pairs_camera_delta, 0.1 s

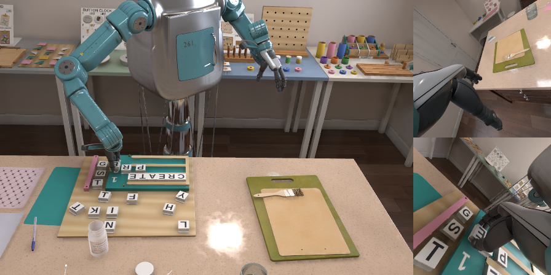R -352 100 1482, -5 84 54, -6 -54 84, 33, tips 15 23 124, 21 70 125, 4 71 126. L 257 -222 1609, -5 84 54, -67 -43 60, 96, tips 15 12 123, 21 -106 124, 4 -106 125. Base. Camera 960, 5 -84 -54

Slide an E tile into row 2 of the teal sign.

R: position x=+1 y=+10 z=+5 rotation rx=+0.0 ry=-0.5 rz=-0.3 grip=-15 thumb thumb_x=+0 thumb_y=+8 thumb_z=-1 index index_x=+0 index_y=-4 index_z=-1 middle middle_x=+0 middle_y=-4 middle_z=-1 | L: position x=+0 y=+0 z=+0 | base forward=+0 left=+0 turn_left=+0.0
